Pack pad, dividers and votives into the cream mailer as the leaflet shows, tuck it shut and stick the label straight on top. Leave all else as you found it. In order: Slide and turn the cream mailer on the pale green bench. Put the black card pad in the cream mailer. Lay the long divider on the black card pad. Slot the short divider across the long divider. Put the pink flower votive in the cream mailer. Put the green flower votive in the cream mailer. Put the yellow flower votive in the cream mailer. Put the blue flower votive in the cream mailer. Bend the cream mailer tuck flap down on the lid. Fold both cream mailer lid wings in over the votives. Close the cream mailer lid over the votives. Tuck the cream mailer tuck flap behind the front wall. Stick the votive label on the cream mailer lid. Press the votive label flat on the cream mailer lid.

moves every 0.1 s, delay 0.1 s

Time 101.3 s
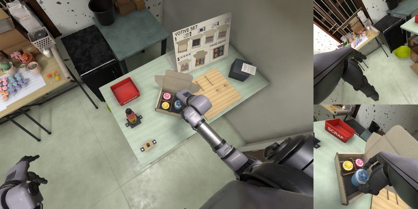C568 R533702332500600501453500588026t514518624i523572626m505544563r488543556l472539551e586649242 L374675244500600500561500421096t515512623i526395624m505394625r484394622l460398603e440644165

R500506499
R501516499499499500500
R501525499
R501528500
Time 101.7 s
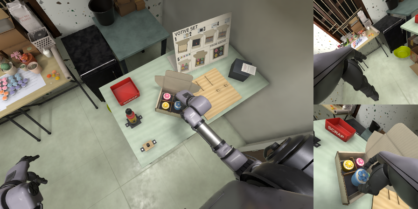C568 R533705332500600500453500588026t515518624i523573626m505545563r488543556l472540551e586650241 L374675244500600500561500421096t515512623i526395624m505394625r484394622l460398603e440644165

R500528500
R499524500
R499519500
R500516500
